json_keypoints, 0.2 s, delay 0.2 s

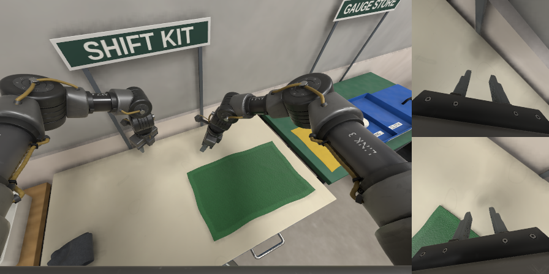R 611 8 910, 9 35 -93, 96 -26 0, 40. L 598 276 921, 15 21 -97, 82 -58 0, 41. Base. Head 0 50. Camera 128 0 1549, 64 0 -77, 0 -100 0
{"right": {"points": [599.9, -33.5, 1022.1, 582.1, 16.1, 910.2, 639.8, 0.4, 910.0]}, "left": {"points": [580.3, 250.8, 1036.9, 623.5, 258.3, 921.0, 573.3, 293.7, 920.9]}, "base": [0.0, 0.0, 0.000], "head": [-0.001, 0.872]}

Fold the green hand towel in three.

{"right": {"points": [599.3, -33.2, 1022.4, 581.6, 16.3, 910.5, 639.3, 0.6, 910.4]}, "left": {"points": [580.4, 250.9, 1037.6, 623.7, 258.4, 921.8, 573.5, 293.8, 921.6]}, "base": [0.0, 0.0, -0.257]}
